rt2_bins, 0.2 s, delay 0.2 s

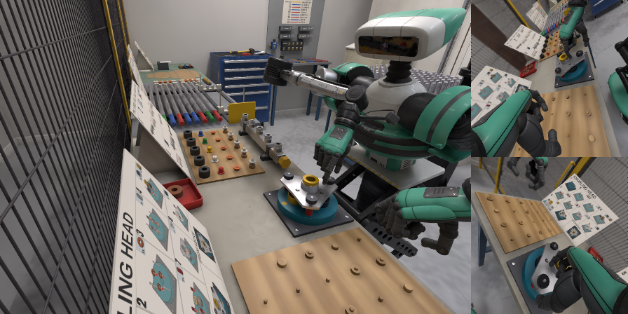R 350 115 97, 1 0 -100, 88 47 1, 41, tips 15 8 124, 15 86 126, 6 43 74, -10 39 64, -22 40 58. L 417 391 143, -1 0 -100, -49 87 1, 24, tips 17 -20 107, 17 -74 108, 7 -43 74, -10 -40 66, -21 -39 59. Base. Camera 807 591 480, -29 -83 -48, -95 32 1

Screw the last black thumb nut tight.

0 131 108 154 128 128 123 109 128 128 128 128 128 128 128 128 128 128 128 128 129 127 129 128 128 128 128 128 128 193 128 128 128 128 128 128 128 128 128 128 128 128 128 128 128 128 128 128
